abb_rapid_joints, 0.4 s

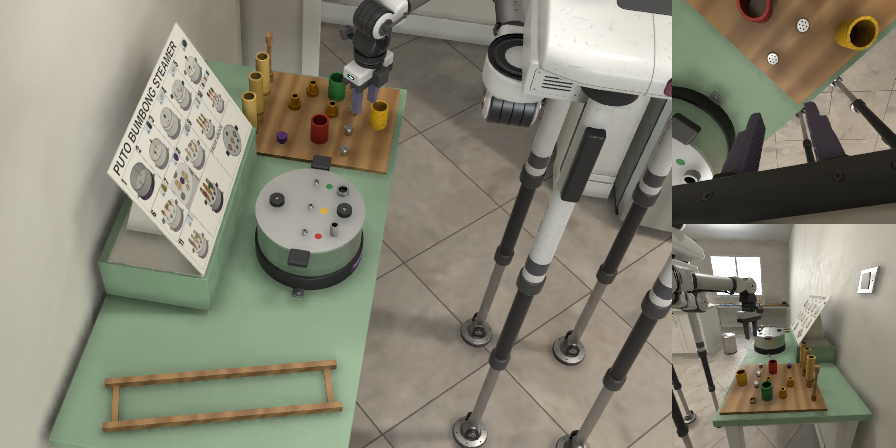R joints 89 101 -80 140 -75 87 84, 533 -90 192, 1 0 -100, -55 -84 -1, 41. Torso joints 623. Base. Camera 437 1314 1481, 6 -63 -77, -99 -16 5
MoveAbsJ [89.0,101.4,-79.9,139.7,-75.1,87.3,84.4], vmax, fine, tool0;
g_MoveTo 40.8;
Set_torso [622.9];
Set_base [0.0,0.0,0.0];

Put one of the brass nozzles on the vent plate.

MoveAbsJ [89.3,100.3,-81.0,138.7,-76.6,87.8,76.8], vmax, fine, tool0;
Set_base [0.0,-0.2,0.0];
